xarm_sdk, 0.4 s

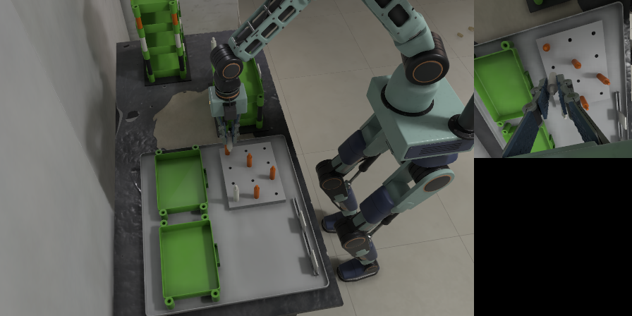R 556 0 171, 0 -1 -100, -100 0 0, 15. Base. Camera 653 800 1128, -9 -60 -80, -99 16 -1
arm.set_servo_cartesian([556.3, -0.2, 170.8, -180.0, -0.4, -90.0])
arm.set_gripper_position(95)
base.move(0.0, 0.0, 0.0)

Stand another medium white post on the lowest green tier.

arm.set_servo_cartesian([553.6, -84.8, 215.4, -180.1, -0.6, -90.0])
arm.set_gripper_position(0)
